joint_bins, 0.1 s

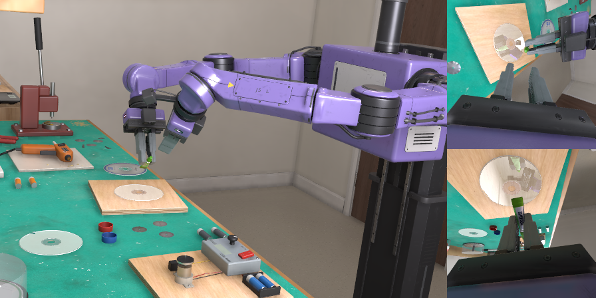R joints 81 39 97 71 87 81 97, 625 -141 97, 7 54 -84, -100 7 -4, 13. L joints 88 19 93 62 -37 -75 -155, 621 -33 169, 0 -69 -73, -51 -63 59, 28. Torso joints 703. Camera 1169 1200 503, -47 -85 -24, -88 47 10

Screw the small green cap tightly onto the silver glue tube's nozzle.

135 120 116 119 117 138 130 27 128 135 128 131 131 125 127 77 128
